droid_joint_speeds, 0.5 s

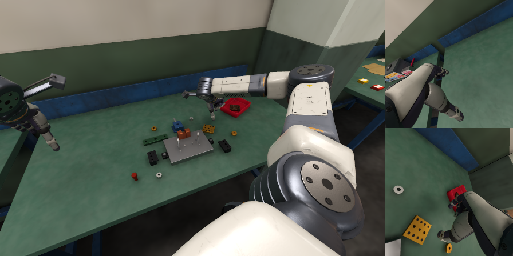R joints 102 79 -119 95 50 -80 82, 471 -603 84, -22 -14 -97, 48 -88 2, 43, tips 15 7 125, 15 86 125, 6 43 74, -10 40 66, -22 39 59. L joints 83 14 -66 87 47 -96 62, 625 -2 253, 0 0 -100, -100 0 0, 96, tips 15 12 123, 21 -106 124, 4 -106 125, -13 -107 122, -28 -104 102. Torso joints 715. Base. Head -46 43. Camera 107 -59 582, 51 -53 -68, -72 -69 0

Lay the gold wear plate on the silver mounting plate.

[-0.20, -0.14, -0.02, 0.09, -0.06, 0.00, 0.32, 0.55, 0.000, 0.000, 0.000, 0.000, 0.000, 0.000, 0.000, 0.000, 0.000, 0.000, 0.000, 0.000, 0.000, 0.000, 0.000, 0.00, 0.00, 0.00, 0.00, 0.00, 0.00, 0.00, 0.00, 0.000, 0.000, 0.000, 0.000, 0.000, 0.000, 0.000, 0.000, 0.000, 0.000, 0.000, 0.000, 0.000, 0.000, 0.000, 0.000, 0.000, 0.000, 0.000, 0.00, 0.00]
